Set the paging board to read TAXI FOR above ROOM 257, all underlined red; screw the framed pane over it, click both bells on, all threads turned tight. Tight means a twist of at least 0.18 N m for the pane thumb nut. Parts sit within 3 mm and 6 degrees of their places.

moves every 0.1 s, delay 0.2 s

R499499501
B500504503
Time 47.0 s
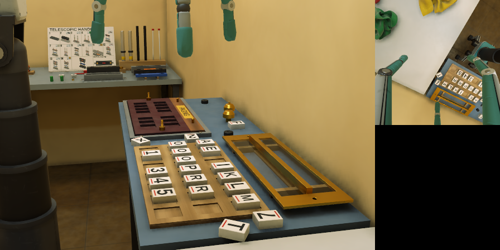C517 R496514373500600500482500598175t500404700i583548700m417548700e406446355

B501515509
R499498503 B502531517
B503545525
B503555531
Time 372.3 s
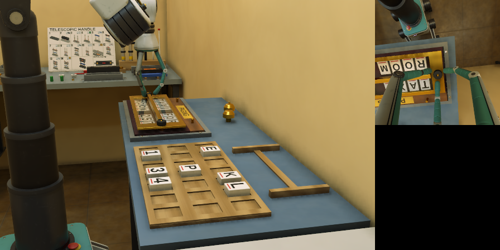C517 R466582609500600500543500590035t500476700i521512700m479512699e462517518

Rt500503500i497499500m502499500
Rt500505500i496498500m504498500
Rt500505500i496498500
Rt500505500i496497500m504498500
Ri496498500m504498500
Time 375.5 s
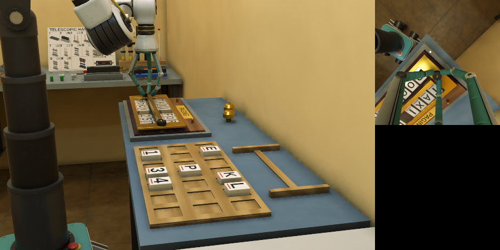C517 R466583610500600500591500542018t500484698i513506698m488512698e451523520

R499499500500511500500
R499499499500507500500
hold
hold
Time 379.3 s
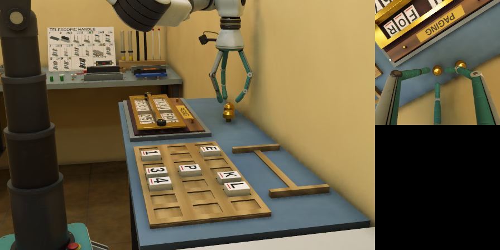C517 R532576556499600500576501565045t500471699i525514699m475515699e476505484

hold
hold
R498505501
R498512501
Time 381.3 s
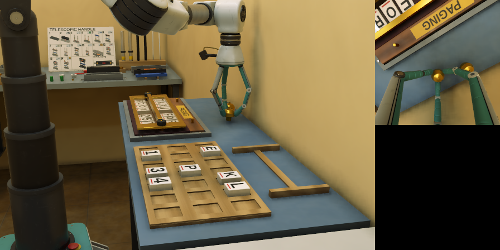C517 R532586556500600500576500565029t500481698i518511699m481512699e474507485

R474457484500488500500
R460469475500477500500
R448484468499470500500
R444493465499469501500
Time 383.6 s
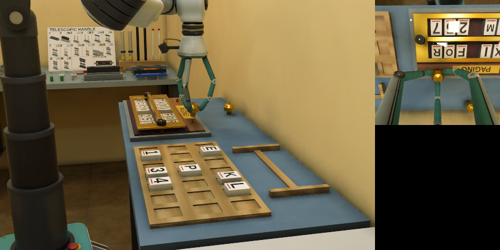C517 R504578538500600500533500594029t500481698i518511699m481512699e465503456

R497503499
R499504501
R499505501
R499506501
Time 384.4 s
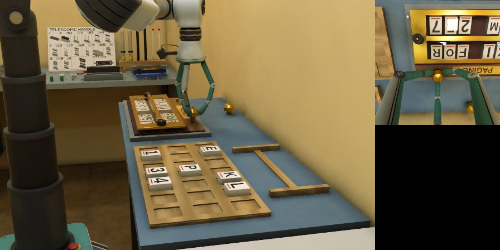C517 R504581538502600503533497594029t500481698i518511699m481512699e463503454

hold
hold
hold
R499503501
R499506501
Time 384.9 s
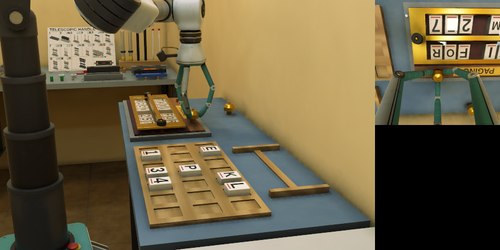C517 R504583538502600503533497594029t500481698i518511699m481512699e463504454

R498509501
R498512500
R498514500
R498515500t500528490i465480484m536479484
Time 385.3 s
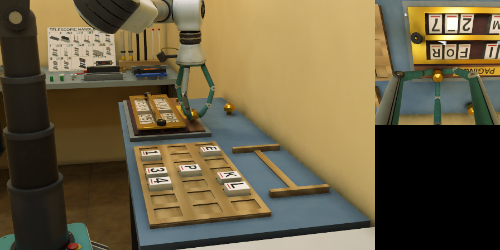C517 R504583538503600503533496594029t500480698i518510698m481511698e463504454

R499515500
R498513500
R498508500
R498502500
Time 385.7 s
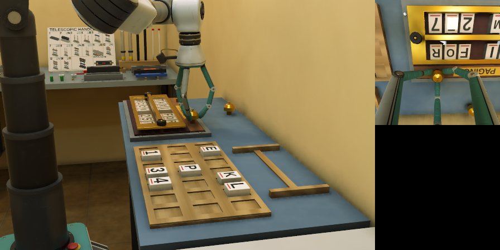C517 R504584538503600503533496594029t500479698i518509698m481511698e463504455

R498498500
R498495500
R498494500
R498493500
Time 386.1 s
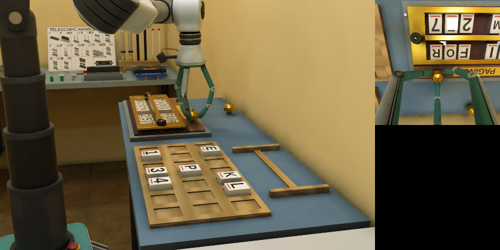C517 R504584538502600503533497594029t500480698i518510698m481511698e463504454

hold
hold
hold
hold
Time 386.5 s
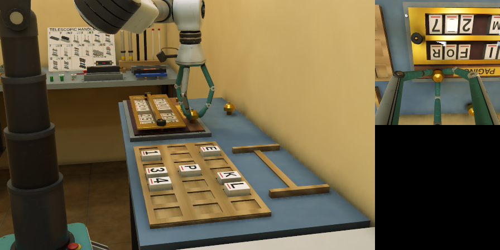C517 R504583538502600503533497594029t500480698i518510698m481511699e463504454

hold
R499497501t500522492i471483487m530482487
R499499501t500515495i479488492m521488492
Rt500505499i493496498m507496498
Rt500499500i500501500m500501500
Ri501501500m499501500
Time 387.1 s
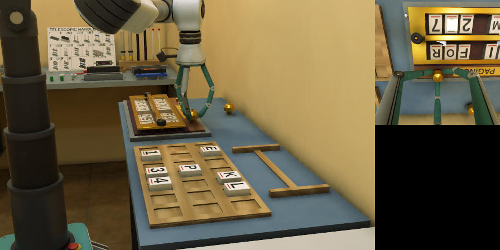C517 R504583538502600503533497594030t500479698i518510699m481511699e463504454

Rt500499500i501501500m499501500
Rt500499500i501501500m499501500
Rt500498500i502501500m498501500
hold
Ri502501500
Rt500498501i502501500m499500500
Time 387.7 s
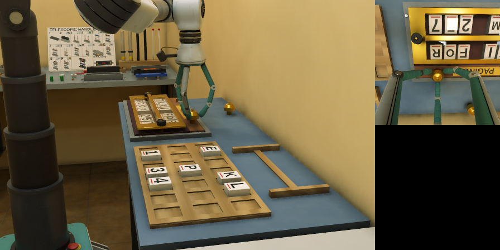C517 R504583538502600503533497594037t500476698i521512699m478513699e463504454

R499497500t500497501i502501500m499500500
R499489501
R501479502500501500500t500498500i501501500m499501500
R507471511500508500500m499501500
R516469522501517500500t500499500i501501500
R526477536501527500500
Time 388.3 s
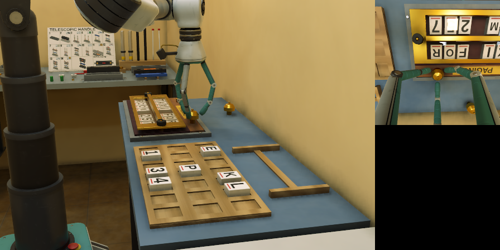C517 R504580538502600503533497594042t500472699i524514699m476514699e463503454

R534488545501534500500
R538495551501538499500
R540498552501540499500
R540498552501541498500
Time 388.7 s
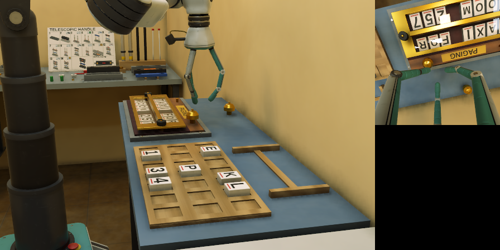C517 R512573548503600503556496582044t500472699i525515699m475515699e468506465

R539499551501540498500
R535502548501537498500
R530506541501532498500
R520512528500522498500
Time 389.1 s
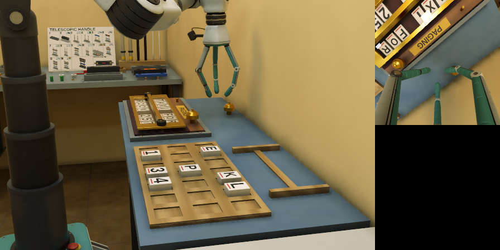C517 R526572566505600502588495548044t500472699i525515699m475515699e472510488

R511516515
R503513505
R500507501
hold
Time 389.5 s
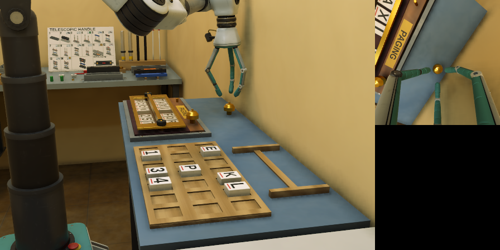C517 R534576577506600501598494520044t500472699i525515699m475515699e473509504

hold
hold
R499505501e502498498
R499512501
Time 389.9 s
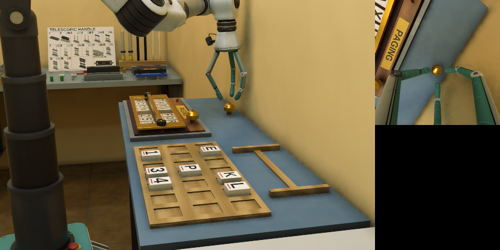C517 R534578577507600501598493519044t500472699i525515699m475515699e473510504

R499518501
R499519501
R499517501
R498513500t500502500i498499500m502499500
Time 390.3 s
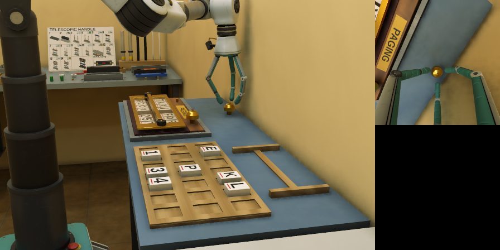C517 R534582577507600501598493519044t500472699i525515699m475515699e473510504

R498508500t500504500i494496500m504498500
Rt500504500i492495500m504498500
R499500501t500504500i496498500m504498500
Rt500504500i497498500m504497500
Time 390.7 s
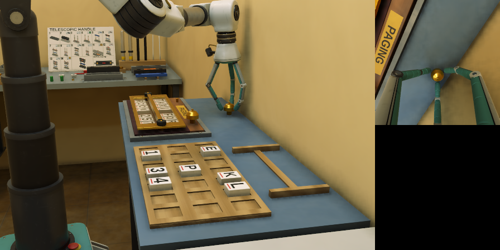C517 R534587577507600501598493519040t500474699i523513699m477514699e472511505

Rt500501500i499500500m500499500
Rt500510497i485491495m514492495
Rt500521493i471483488m528484489
R499497501t500529489i463478482m537479483
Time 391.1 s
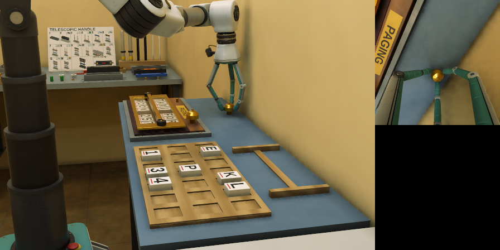C517 R534587577507600501598493519033t500477699i519511699m479512700e472511505

R499489501m536479483
R498478501t500521493i473484488m527484489
R495464502t500518494i475484489m525485490
R490455505500498500500
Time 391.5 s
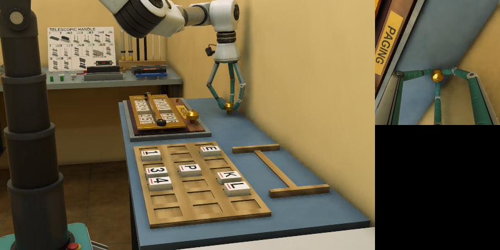C517 R534586577507600501598493519029t500479698i517510699m481512699e472511505

R478457513500488500500
R466467520500475501500
R455481527499466501500
R449490531499462501500
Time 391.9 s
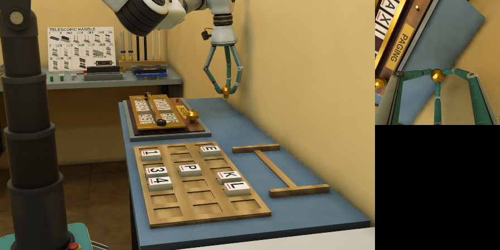C517 R532574579507600502597493523029t500478698i517510699m481512699e473509503

R445496533499461501500e501499505
R445498534500461501500
R445499533499461501500
R446501533499462501500
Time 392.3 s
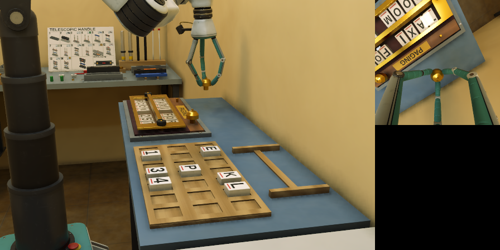C517 R513569589505600504576494565029t500478698i517510699m481512699e473510504

R452508529499466501500
R461517523500473501500
R476522514500483501500
R487522507
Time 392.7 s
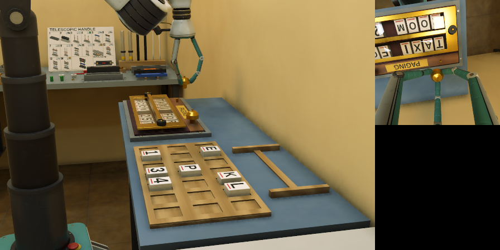C517 R496571600503600504542495591029t500478698i517510699m481512699e473509508

R495515503
hold
hold
hold
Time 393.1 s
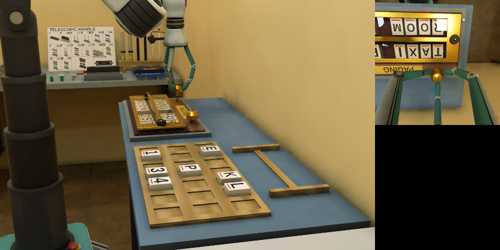C517 R492578602501600504532496595029t500478698i517510699m481512699e471511510

hold
R499501500501500500500
R498502500502500499500
R498503500502500499500
R498503501
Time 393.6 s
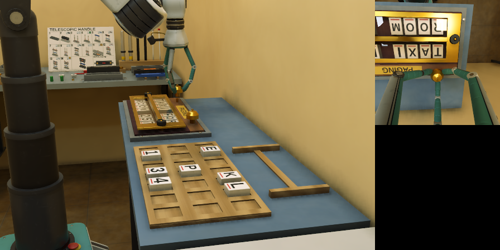C517 R492578602501600505532495594029t500478698i517510699m481512699e471511510

R498504501
R498505501
R498506501
R499507500
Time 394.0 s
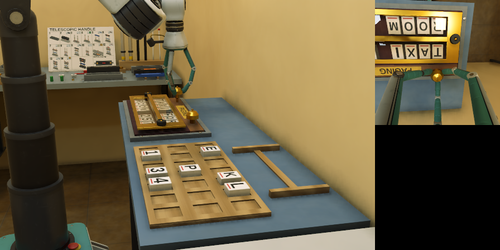C517 R491580602502600507532493594029t500478698i517510699m481512699e470512508

R499507500
R499506500
hold
hold
